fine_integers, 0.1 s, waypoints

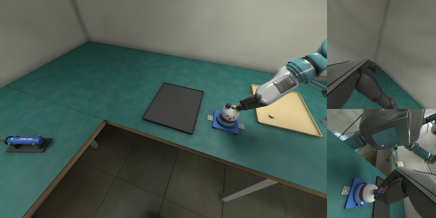R 525 -214 101, 33 32 -89, -66 75 3, 2, tips 15 35 125, 15 60 126, 6 45 63. L 531 153 432, 69 -45 -56, -57 -82 -4, 96, tips 15 12 123, 21 -106 124, 4 -106 125. Base. Camera 215 8 407, 66 7 -75, 10 -99 0
52536,-21410,10069,-9375,25167,2663,247,1516,3516,12467,1547,6043,12552,644,4483,6304,53050,15253,43173,24539,-7915,13113,9600,1515,1194,12311,2120,-10565,12424,411,-10619,12530,0,0,0

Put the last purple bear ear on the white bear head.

52484,-21353,9563,-9370,25174,2662,0,1605,4344,12244,1647,5267,12332,639,4493,6307,53054,15258,43170,24539,-7913,13113,9600,1514,1194,12311,2120,-10565,12424,411,-10619,12530,28,-10,-2
